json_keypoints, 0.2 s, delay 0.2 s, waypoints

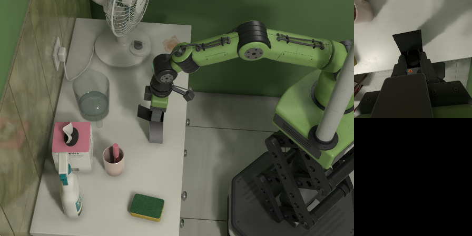R 364 449 142, 8 8 -99, 71 -70 0, 31. Camera -458 1161 1661, 41 -40 -82, -66 -75 3
{"arm": {"points": [354.6, 439.9, 261.4, 346.2, 466.8, 142.0, 382.4, 430.9, 142.2]}}

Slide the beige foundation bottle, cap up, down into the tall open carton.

{"arm": {"points": [353.9, 438.7, 290.3, 328.8, 482.2, 171.0, 397.9, 413.9, 171.1]}}
